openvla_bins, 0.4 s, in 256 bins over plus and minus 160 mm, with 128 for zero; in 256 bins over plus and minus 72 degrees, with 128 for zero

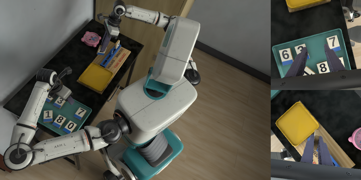R -188 -243 1209, -42 65 64, -29 -76 58, 11. L -342 45 1056, 1 37 93, 83 52 -21, 49. Base. Camera 1072, 19 -51 -84

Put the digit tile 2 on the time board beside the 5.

151 86 163 162 108 77 0 103 185 119 116 106 123 97 128 128 128
